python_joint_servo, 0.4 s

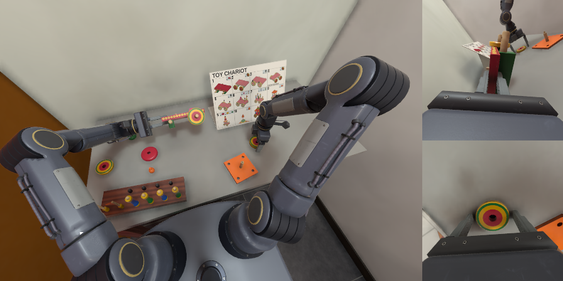R joints 27 27 3 109 -31 40 -70, 399 -372 15, 0 0 -100, -94 35 0, 90. L joints 14 62 8 74 64 78 6, 572 36 125, 1 -100 0, -77 0 -64, 17. Torso joints 487. Base. Camera 42 -22 669, 54 -17 -82, -29 -96 0
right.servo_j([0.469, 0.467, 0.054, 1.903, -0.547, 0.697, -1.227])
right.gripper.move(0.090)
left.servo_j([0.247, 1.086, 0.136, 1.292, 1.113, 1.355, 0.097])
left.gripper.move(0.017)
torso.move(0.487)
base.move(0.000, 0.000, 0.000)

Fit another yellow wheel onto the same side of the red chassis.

right.gripper.move(0.060)
left.servo_j([0.251, 1.092, 0.141, 1.290, 1.119, 1.364, 0.093])
left.gripper.move(0.000)
base.move(0.000, 0.000, -0.001)
